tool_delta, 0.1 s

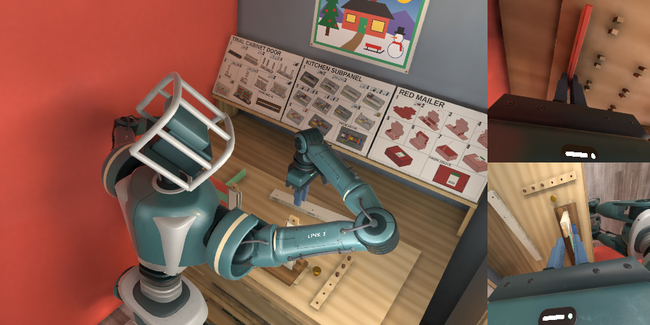R 188 789 863, 1 100 0, -64 0 -77, 18. L -266 1109 1473, 1 100 1, 80 0 -60, 7. Base. Camera 1154, 2 61 80, 100 -3 0

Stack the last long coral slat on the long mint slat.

L500500495500500500493 B500500500
